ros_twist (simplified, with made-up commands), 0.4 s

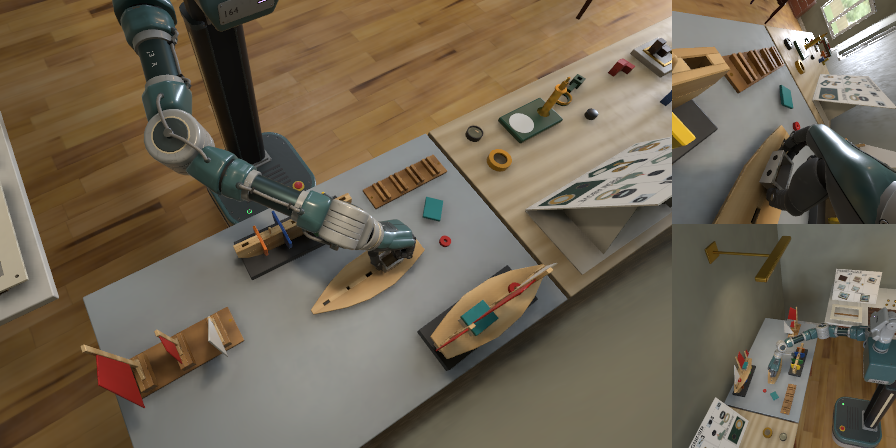R 701 17 34, 35 1 -94, -3 100 0, 44, tips 16 15 124, 24 75 125, 7 75 125, -10 40 61, -20 39 55. Base. Camera 874 -294 825, -34 29 -89, 55 83 6

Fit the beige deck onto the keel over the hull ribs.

twist: {linear: {x: -0.056, y: -0.028, z: 0.129}, angular: {x: 0.00, y: 0.00, z: -0.05}}
gripper: {position: 0.030}
thumb: {thumb_x: 0.000, thumb_y: 0.000, thumb_z: 0.000}
index: {index_x: 0.000, index_y: 0.000, index_z: 0.000}
middle: {middle_x: 0.000, middle_y: 0.000, middle_z: 0.000}
ring: {ring_x: 0.000, ring_y: 0.001, ring_z: -0.004}
little: {little_x: -0.002, little_y: 0.000, little_z: -0.006}
cmd_vel: {linear: {x: 0.000, y: 0.000}, angular: {z: 0.000}}
